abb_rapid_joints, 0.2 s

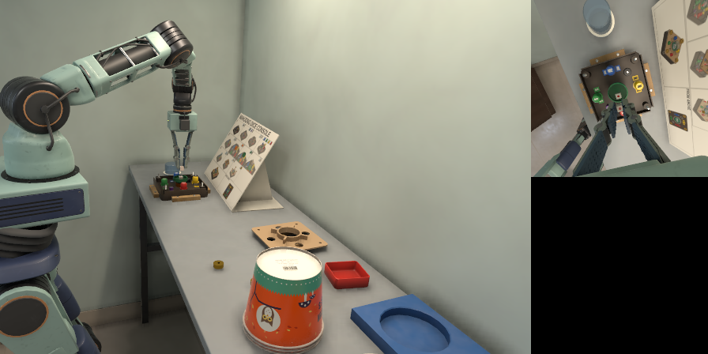R joints -8 65 51 73 -51 65 -13, 527 352 117, -1 0 -100, 97 -24 -1, 13. Torso joints 417. Base. Camera -97 -957 543, 58 75 -31, 80 -59 7
MoveAbsJ [-8.1,64.9,51.1,73.2,-50.7,65.4,-13.1], vmax, fine, tool0;
g_MoveTo 13.1;
Set_torso [416.7];
Set_base [0.0,0.0,0.0];

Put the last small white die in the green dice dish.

MoveAbsJ [-11.8,68.5,50.8,68.0,-52.5,65.8,-13.9], vmax, fine, tool0;
g_MoveTo 8.7;
Set_base [0.0,0.1,0.0];
